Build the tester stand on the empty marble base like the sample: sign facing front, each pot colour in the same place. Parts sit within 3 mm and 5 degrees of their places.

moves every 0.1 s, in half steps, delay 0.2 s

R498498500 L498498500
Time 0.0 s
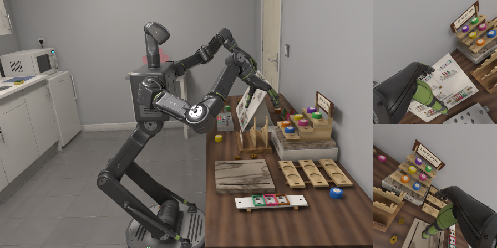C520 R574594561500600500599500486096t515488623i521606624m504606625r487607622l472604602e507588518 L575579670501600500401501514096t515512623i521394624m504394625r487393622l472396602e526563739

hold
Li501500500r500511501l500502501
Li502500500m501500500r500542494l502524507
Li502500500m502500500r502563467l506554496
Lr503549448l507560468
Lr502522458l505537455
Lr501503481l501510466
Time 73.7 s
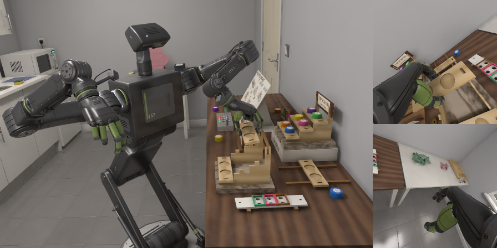C520 R443577445500600500567500426066t515506624i524588626m506588626r490540566l479539559e364567482 L550611528517599498402517508048t515489625i523425625m506425625r490458556l478458551e563544588

L472584505e491542450
L488566506
L496546504500502500500
L500522504
hold
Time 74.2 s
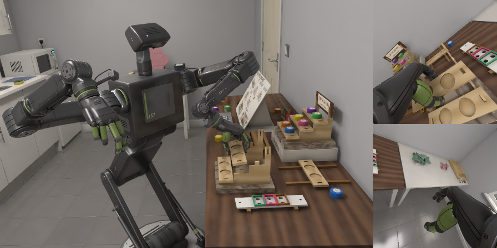C520 R443577445500600500567500426066t515506624i524588626m506588626r490540566l479539559e364567482 L543631528518598498402518508048t515489625i523425625m506425625r490458556l478458551e561554576

hold
L500498502
hold
hold
hold
L502498502
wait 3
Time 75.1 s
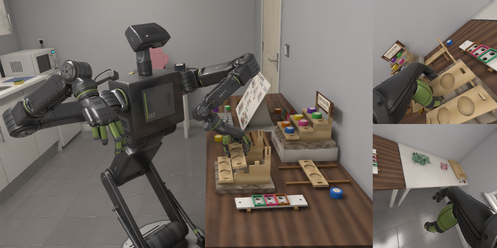C520 R443577445500600500567500426066t515506624i524588626m506588626r490540566l479539559e364567482 L543632528518598498402518509048t515489625i523425625m506425625r490458556l478458551e561554576

L500500504
L502504504
L502508502
L504508502
L504506502
L502506502498500500500
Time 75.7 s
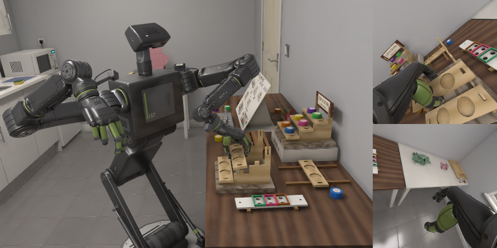C520 R443577445500600500567500426066t515506624i524588626m506588626r490540566l479539559e364567482 L543633528518598498402518509048t515489625i523425625m506425625r490458556l478458551e562555576

L502506504
L502506504
L500506502
hold
hold
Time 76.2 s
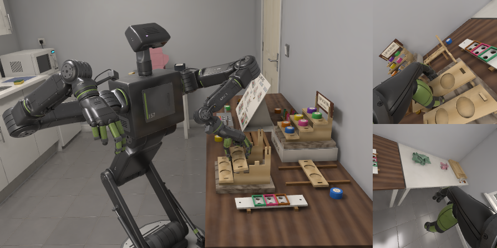C520 R443577445500600500567500426066t515506624i524588626m506588626r490540566l479539559e364567482 L544636528518598497402518508048t515489625i523425625m506425625r490458556l478458551e562557575

L500500504
hold
L502500504
L504500502500500502500
L508502502500500504500
L508502502500500508500
L506502502500500514500
L504502502502500516500
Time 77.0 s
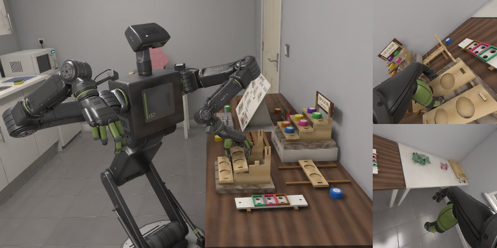C520 R443577445500600500567500426066t515506624i524588626m506588626r490540566l479539559e364567482 L545636528516599497402516509048t515489625i523425625m506425625r490458556l478458551e563557577

L502504502500500516500
L502504502500500512500
L502504502500500510500
L502504502500500506500
L502504502500500504500
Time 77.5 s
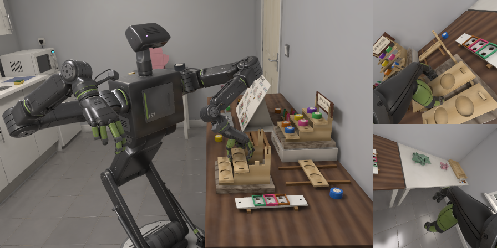C520 R443577445500600500567500426066t515506624i524588626m506588626r490540566l479539559e364567482 L545638528503600498400503509048t515489625i523425625m506425625r490458556l478458551e567559583

L500504502t500478497m500510498r500499500
L500504502
hold
hold
hold
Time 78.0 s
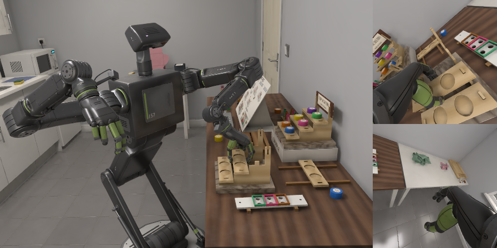C520 R443577445500600500567500426066t515506624i524588626m506588626r490540566l479539559e364567482 L545639528500600498400500509048t515489625i523425625m507425625r490457556l478458551e567560583

L500500502t500489499i500506499m500506499
Lt501500500i500501500m500501500
Lt500502500i500498500m500498500
L500500504t500503500i500495500m500495500
Lt500508500i500487500m500486500r500501502l500501501
Lt500512500i500484500m500484500r500500504l501503503
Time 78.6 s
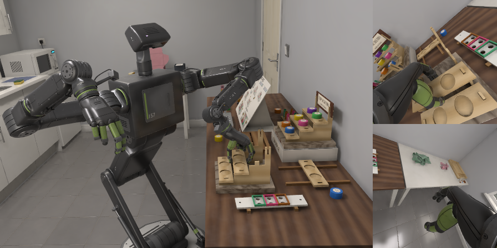C520 R443577445500600500567500426066t515506624i524588626m506588626r490540566l479539559e364567482 L545639528500600498400500509053t515492625i524424625m507424626r490457556l478458551e567560583

Lt500506500i500489500r500501504l500501504
Lt500501500m500496500l500501503
L500486502t500498500r500503504l501501505e496486500
L500464502t500498500r500502504
L518448500r500501505l501500504
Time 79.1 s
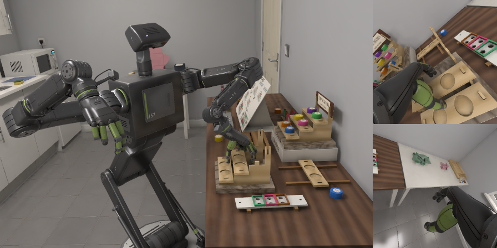C520 R443577445500600500567500426066t515506624i524588626m506588626r490540566l479539559e364567482 L545639528500600498400500509077t515500625i524408626m507408626r490458561l478460555e567559583

L550448499r500500502
L578460498500498500500r500500501l500500501
L594478496
L600490494500498500500e513500542
L602498494e509504532
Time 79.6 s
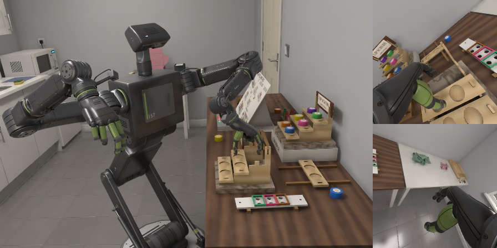C520 R443577445500600500567500426066t515506624i524588626m506588626r490540566l479539559e364567482 L557628527500600498400500508076t515499625i524408626m507408626r490460566l479461560e570554594

L600500494e509510526
L602502496500498500500e510514522
L600506496e506514508
L600510496
L598516494500498498500
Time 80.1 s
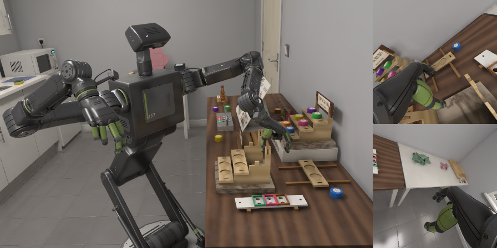C520 R443577445500600500567500426066t515506624i524588626m506588626r490540566l479539559e364567483 L585628525499600499400499507076t515499625i524408626m507408626r490460566l479461560e572557600

L596522494
L588532494
L576544496
L554548499
L530544501
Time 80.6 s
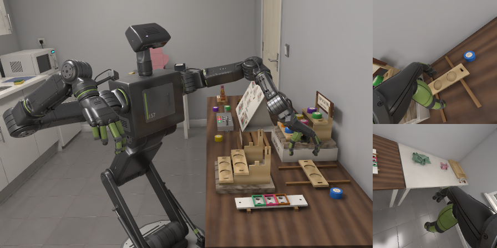C520 R443577445500600500567500426066t515506624i524588626m506588626r490540566l479539559e364567483 L611635523499600500400499506076t515499625i524408626m507408626r490460566l479461560e573565597

L508528498e498514484
L500512500
hold
hold
hold
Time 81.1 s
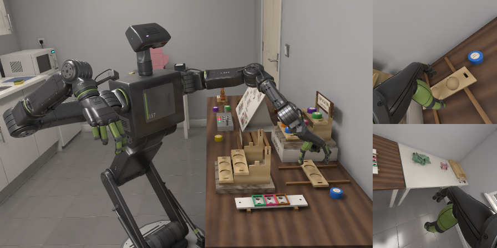C520 R443577445500600500567500426066t515506624i524588626m506588626r490540566l479539559e364567483 L617643522500600500400500506076t515499625i524408626m507408626r490460566l479461560e573569595

L500522502t500496500i500504500m499504500
L498544500500500498500
L498552500t500496500i500504500m500505500
L498542500t500496500i500504500m500505500
L500524502t500496500i500504500m500505500
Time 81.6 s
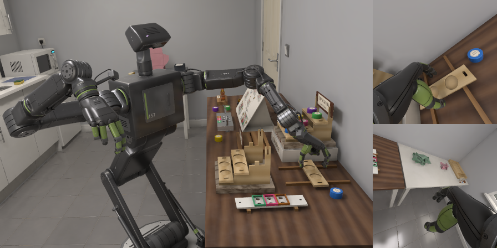C520 R443577445500600500567500426066t515506624i524588626m506588626r490540566l479539559e364567483 L616650522500600500400500506069t515496625i524411626m506411626r490460566l479461560e573573593

Lt500496500i500505500m500505500
Lt500496500i500505500m500506500
Li500505500m500506500
Lt500496500i500505500m500506500
Lt500496500i500505500m500506500
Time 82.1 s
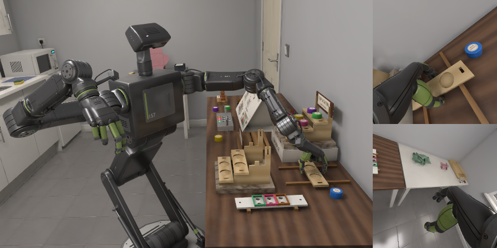C520 R443577445500600500567500426066t515506624i524588626m506588626r490540566l479539559e364567483 L616654522501600500400501506056t515490625i524418626m506420626r490460566l479461560e572575593

Lt500501500i500505500m500501499
Lt500500499i500501500m500502499
Lt500491499i500503499m500505498l500500499
Lt501482498i499506499m500508498r500500497l500500497
Lt501477497i499509498m500510497l501500497
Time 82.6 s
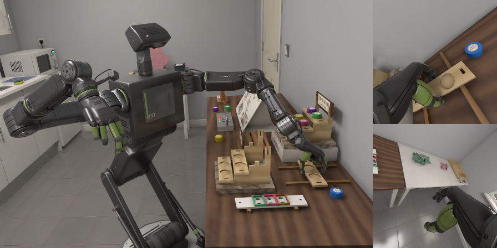C520 R443577445500600500567500426066t515506624i524588626m506588626r490540566l479539559e364567483 L616654522501600500400501506051t515490624i524423625m506424625r490460566l479461559e572575593

Li499509499m500511498r500500497
L500494504i499511498m500512497r500500497l501499497
L500476504
L500454502r500500497l500500498e500470502
L498432500t501478497i499510499r500500497l500500498e500462510
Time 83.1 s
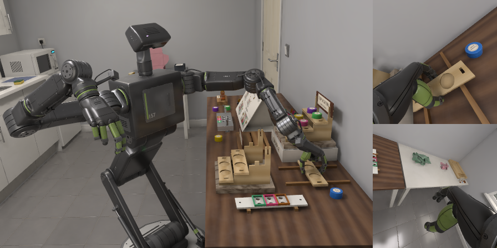C520 R443577445500600500567500426066t515506624i524588626m506588626r490540566l479539559e364567483 L617652522501600500400501506049t515488624i523424625m507424625r490460561l479460555e573574593

L498412500e500458514
L492402504e500456518
L484398504500500498500r500499499l500499499e496448518
L468402505500500494500
L452410505500500494500
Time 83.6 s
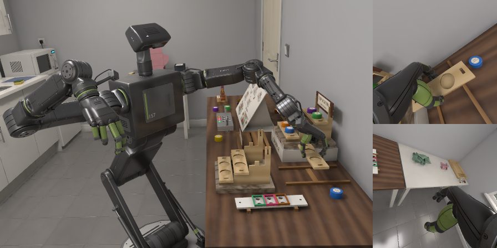C520 R443577445500600500567500426066t515506624i524588626m506588626r490540566l479539559e364567483 L615630522502600499400502506049t515488624i523424626m507424625r491460558l479460553e572561598

L434422507500500494500r499499499l500499499
L420434508500500492500
L410448510500502492500e488458510
L404460510500502494500t502478497m499511497r500498499e486460502
L398472510500500494500
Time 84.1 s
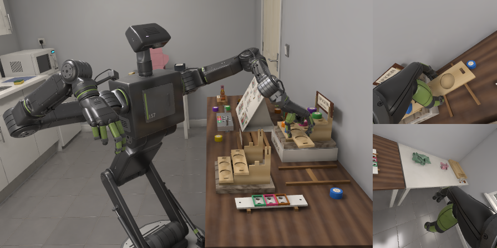C520 R443577445500600500567500426066t515506624i524588626m506588626r490540566l479539559e364567482 L597610524509600499401509506049t515488624i523424626m507424625r490459557l478458551e570550603

L398480510500500494500
L396488510500500494500
L396494510500500494500
L400512510500500494500e481484456
L414532508500500496500e481494450
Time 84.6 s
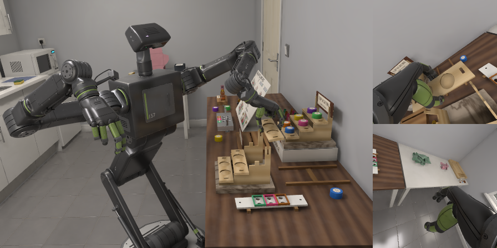C520 R443577445500600500567500426066t515506624i524588626m506588626r490540566l479539559e364567482 L569605526516599498402516507049t516488624i523424626m506424625r490457556l478458551e566543598

L448558505e493516456
L482576504e505534466
L500568504
L502548504
L498524504
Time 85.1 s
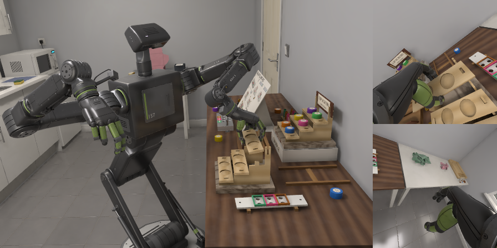C520 R443577445500600500567500426066t515506624i524588626m506588626r490540566l479539559e364567482 L557620527518598498402518506049t516488624i523424626m506424625r490457556l478458551e565547588

hold
hold
hold
L502498502500502500500t500478497i500510498m500511498
L504502502
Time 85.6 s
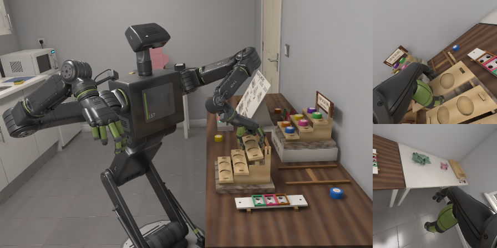C520 R443577445500600500567500426066t515506624i524588626m506588626r490540566l479539559e364567482 L557623527518598498402518507049t516488624i523424626m506424625r490457556l478458551e565549586

L504504502500502500500
L502506502498502500500
L502506502498502500500
L502508504498504500500
L502508502
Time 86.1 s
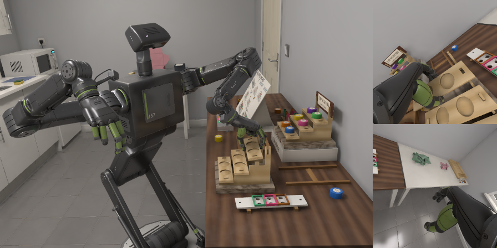C520 R443577445500600500567500426066t515506624i524588626m506588626r490540566l479539559e364567482 L558625527518598497402518508048t515488624i524424625m506424626r490457556l478458551e566550587

L502508502
L502506502
L500504502
hold
L500498504t503478497m499511497
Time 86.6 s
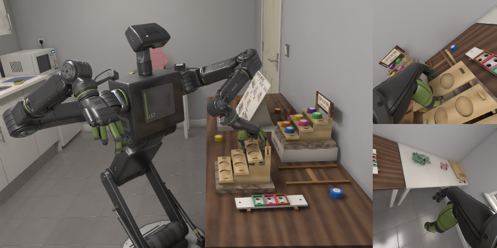C520 R443577445500600500567500426066t515506624i524588626m506588626r490540566l479539559e364567482 L558627527518598497402518510048t515488624i524424625m506424626r490457556l478458551e566552587

L500498506
L502498504
L502498502500500502500
L506500502
L508500502500500504500
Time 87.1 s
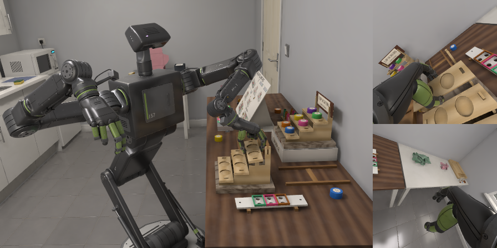C520 R443577445500600500567500426066t515506624i524588626m506588626r490540566l479539559e364567482 L558627527517598497402518510049t516488624i524424625m506424626r490457556l478458551e566552587

L506502502500500510500
L502502502502500516500
L502502502502500516500
L502502502500500514500
L504504502500500512500t500478496e504500512
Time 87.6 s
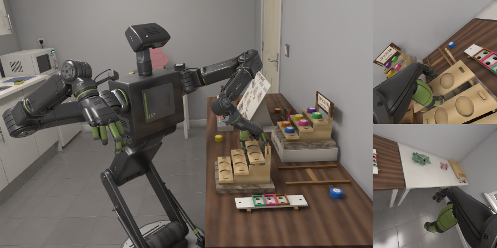C520 R443577445500600500567500426066t515506624i524588626m506588626r490540566l479539559e364567482 L559629527508600498401508510048t516488624i524424625m506425626r490457556l478458551e568553591

L504506502500500508500
L502504502500500506500
L500504502
L500504502
L500504504
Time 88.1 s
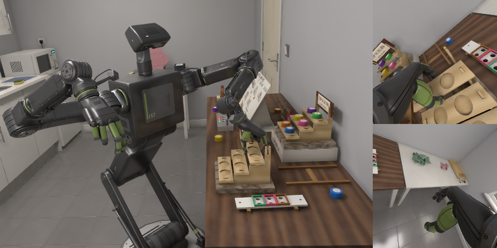C520 R443577445500600500567500426066t515506624i524588626m506588626r490540566l479539559e364567482 L560630527500600498401500510048t516488624i524424625m506425626r490457556l478458551e569554593

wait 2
L500498502
hold
Lt500484498i499507499m500508498
Lt500494500i500503500m500503500
Lt500501500i500499500m500499500
Lt500503500i500497500m500497500
Lt500504500i500495500m500495500
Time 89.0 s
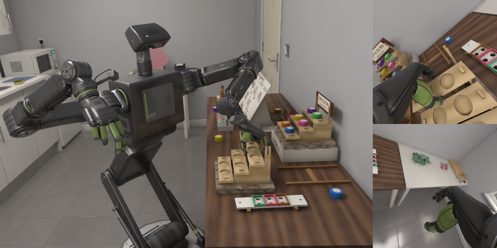C520 R443577445500600500567500426066t515506624i524588626m506588626r490540566l479539559e364567482 L560631527500600498401501510051t516490624i524424626m506424626r490457556l478458551e569554593

Lt500508500i500489500m500488499r500502503l500501501
Lt500504500i500491500m500491499r500502506l501502505
Lt499500500i500495500r500500505l500501504
L500494504r500500503l500501503
L500476504r500500502l500500502
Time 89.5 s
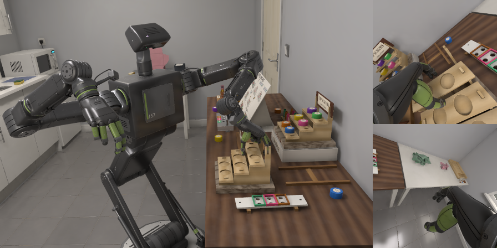C520 R443577445500600500567500426066t515506624i524588626m506588626r490540566l479539559e364567482 L559631527500600498401501510068t515496624i524413626m506412625r490459561l479460555e569554593

L502452502500502500500t500499500r500500502
L502428502500510498500r500500502l500500502
L502416504500520496500r500500502e493456536
L502416506500526494500l500500502
L502422506502532494500r500501501l501500501
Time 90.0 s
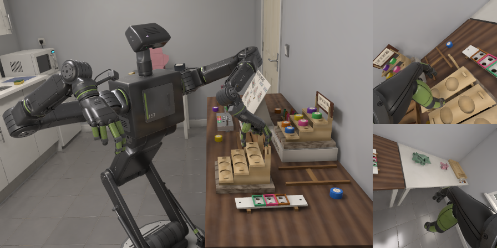C520 R443577445500600500567500426066t515506624i524588626m506588626r490540566l479539559e364567482 L560617527502600498402502518066t515494624i524412626m506412625r490459564l478460558e568547598

L506424506502534494500r500501501l501500501
L510426508502534494500r500501501
L512426510500534494500e495480554
L514428514500534492500
L518430516502536492500
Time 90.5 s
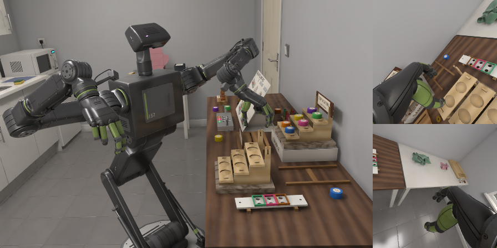C520 R443577445500600500567500426066t515506624i524588626m506588626r490540566l479539559e364567482 L562597529508600499412507547066t515494624i524412626m506412625r490460566l479460559e567541612

L522432518502536494500
L529434525500534494500
L537442529500534492500
L545454533500532492500
L551464537502528494500
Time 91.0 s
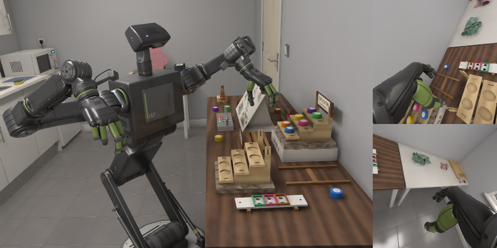C520 R443577445500600500567500426066t515506624i524588626m506588626r490540566l479539559e364567482 L569579534514599497432512572066t515494624i524412626m506412625r490460566l479460559e568542628

L545478533502518496500e497518544
L535488527500508498500
L518496514
hold
hold
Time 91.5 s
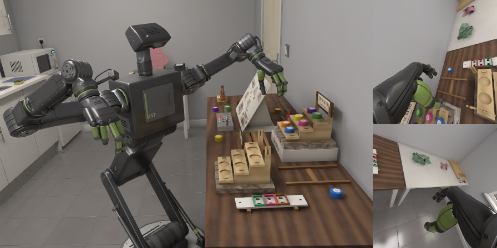C520 R443577445500600500567500426066t515506624i524588626m506588626r490540566l479539559e364567482 L580574541516599495443513581066t515494624i524412626m506412625r490460566l479460559e567547638

hold
hold
B499501500
B496505500
L500498504 B491510500
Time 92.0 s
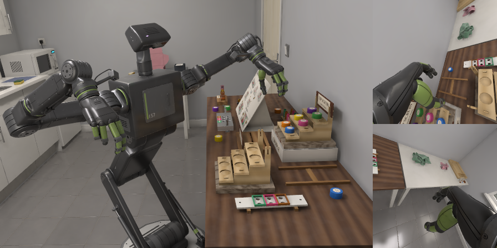C520 R443577445500600500567500426066t515506624i524588626m506588626r490540566l479539559e364567483 L580574540516599495443513581066t515494624i524412626m506412625r490460566l479460559e567547638

B487515499
B482521499
B478526499
B474531499
B470535499
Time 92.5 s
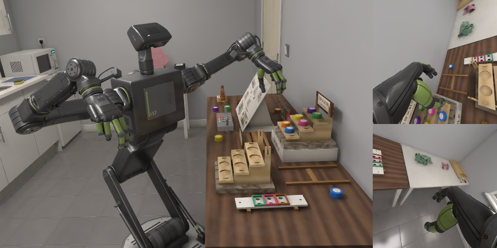C520 R444577457500600500567500426066t515506624i524588626m506588626r490540566l479539559e365567495 L581574552516599495443513581066t515494624i524412626m506412625r490460566l479460559e569547650

B467538498
B464541498
B461545498
B459548498
B457551498
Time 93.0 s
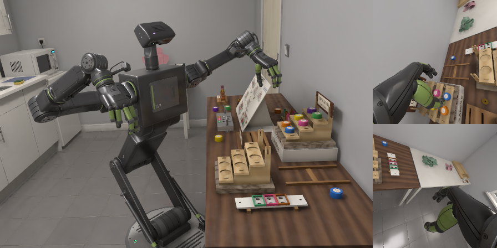C520 R447577485500600500566500425066t515506624i524588626m506588626r490540566l479539559e368567523 L584574579516599495444513582066t515494624i524412626m506412625r490460566l479460559e573547677

B455553498
B454554498
B453555498
B453555498
B453555498
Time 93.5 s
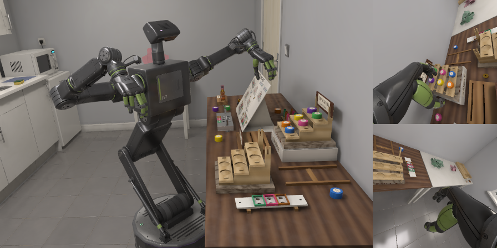C520 R451577523500600500566500425066t515506624i524588626m506588626r490540566l479539559e373567561 L589574616516599495445513582066t515494624i524412626m506412625r490460566l479460559e578547713

B454554498
B455553498
B456551498
B458549498
B460547498
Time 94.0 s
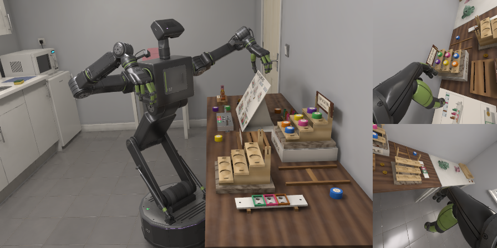C520 R455577561500600500565500424066t515506624i524588626m506588626r490540566l479539559e377567600 L594574653516599495445513583066t515494624i524412626m506412625r490460566l479460559e584547750

B462544498
B466539498
B469536499
B473532499
B477528499
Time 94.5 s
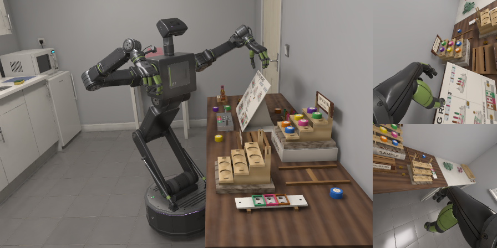C520 R458577591500600500565499424066t515506624i524588626m506588626r490540566l479539559e381567631 L598574683516599495446513583066t515494624i524412626m506412625r490460566l479460559e589547779

B481523499
B485518499
B489512499
B494507500
hold
